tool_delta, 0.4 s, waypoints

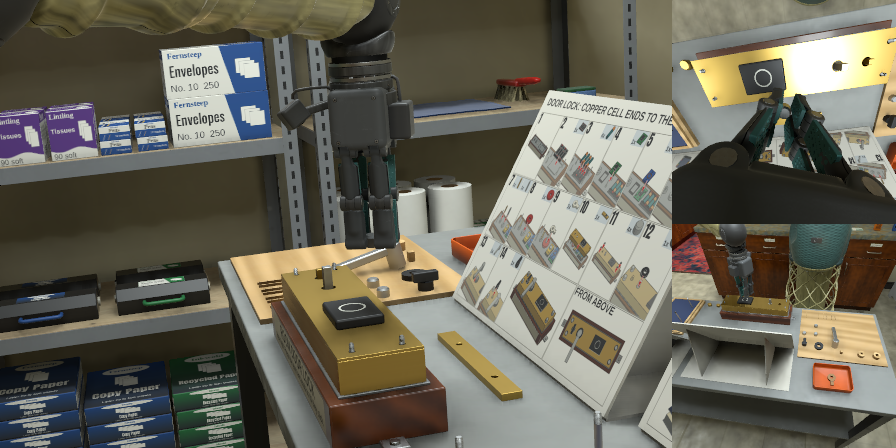R 19 216 965, 0 100 1, 22 -1 98, 13. Camera 381, -2 21 98, 100 8 0

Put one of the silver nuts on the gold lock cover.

R469417510501500447496
